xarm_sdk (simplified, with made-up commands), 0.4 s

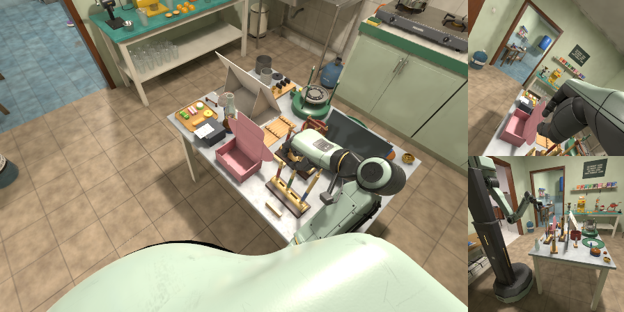R 280 -417 409, 37 -3 -93, 92 -9 38, 5, tips 20 39 149, 21 74 150, 8 52 90, -13 48 80. Base. Head -39 55. Camera 85 -45 974, 45 -36 -82, -63 -78 0
arm.set_servo_cartesian([280.4, -416.8, 408.6, 157.9, -0.1, 84.7])
arm.set_gripper_position(37)
arm.move_thumb(19.6, 38.8, 148.6)
arm.move_index(21.0, 73.6, 150.0)
arm.move_middle(8.0, 52.2, 90.1)
arm.move_ring(-13.4, 48.4, 79.7)
base.move(0.0, 0.0, 0.0)
head.move(-39.0, 55.1)

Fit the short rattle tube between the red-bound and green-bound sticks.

arm.set_servo_cartesian([281.2, -416.9, 408.3, 158.0, -0.1, 84.7])
arm.set_gripper_position(39)
arm.move_thumb(19.8, 39.2, 148.6)
arm.move_index(20.2, 73.7, 150.3)
arm.move_middle(7.9, 52.1, 90.0)
arm.move_ring(-13.4, 48.4, 79.1)
base.move(-88.2, 0.0, 0.0)
